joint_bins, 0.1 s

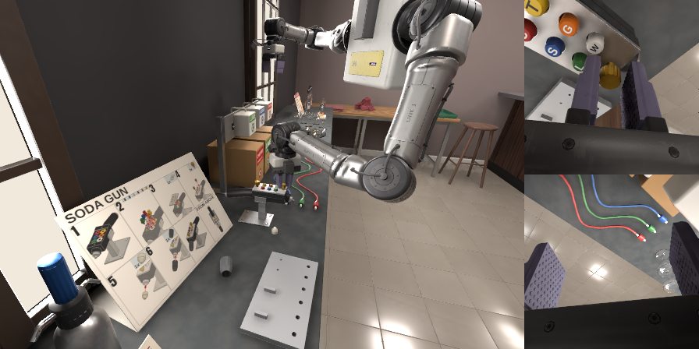R joints 25 93 -17 134 -83 91 16, 326 -402 510, 4 3 -100, 47 -88 -1, 94. L joints 18 23 -53 111 29 -102 154, 353 94 169, 0 0 -100, -99 -10 0, 22. Torso joints 635. Base. Camera 517 824 549, -11 -90 -42, -99 11 1

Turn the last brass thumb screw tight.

128 128 128 128 128 128 128 255 128 128 128 127 129 128 128 29 128 128 128 128
